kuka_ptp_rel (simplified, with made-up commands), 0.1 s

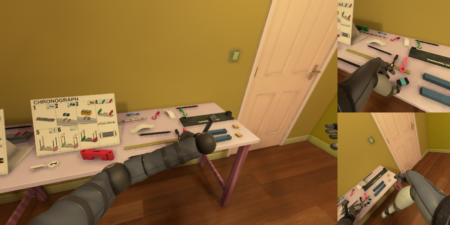R joints 28 54 21 122 73 -87 79, 498 -335 281, 40 76 -50, 86 -51 -8, 96, tips 15 -12 123, 21 106 124, 4 106 125, -13 107 122, -28 104 102. L joints 61 7 -64 84 4 -101 132, 668 16 50, 58 -27 -77, -41 -91 1, 21, tips 15 -21 125, 15 -72 125, 6 -43 74, -10 -40 66, -22 -39 60. Torso joints 528. Base. Head 13 30. Camera 139 19 504, 85 19 -49, 22 -97 0

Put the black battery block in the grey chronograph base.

R: PTP_REL {A1 -0.04, A2 -0.02, A3 0.05, A4 -0.05, A5 0.01, A6 0.01, A7 -0.06}
L: PTP_REL {A1 -0.09, A2 -0.15, A3 -0.07, A4 -0.22, A5 -0.12, A6 0.13, A7 0.08}
L: GRIP(20.9)
